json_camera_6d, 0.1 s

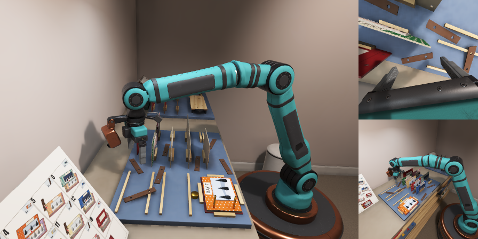R -162 126 851, -5 92 39, 51 35 -78, 110. Base. Camera 532, 5 -92 -38
{"arm": {"position": [-0.162, 0.126, 0.851], "rotation": [0.857, -0.161, 0.489, 0.513, 0.353, -0.782], "gripper": 0.110}, "base": [0.000, 0.000, 0.000]}

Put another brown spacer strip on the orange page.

{"arm": {"position": [-0.167, 0.140, 0.862], "rotation": [0.866, -0.153, 0.475, 0.497, 0.362, -0.789], "gripper": 0.110}, "base": [0.000, 0.000, 0.000]}
